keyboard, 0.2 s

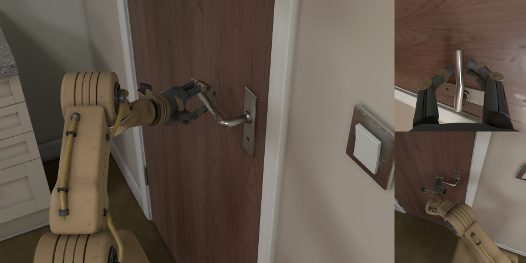R -2 678 929, 67 35 65, 27 -94 23, 23, tips 0 -19 122, 10 18 123, -10 18 123. Camera 1730, -2 63 77, 100 3 0

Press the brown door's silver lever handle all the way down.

> x9 thumb 0 3 0 index 0 -3 0 middle 0 -3 0
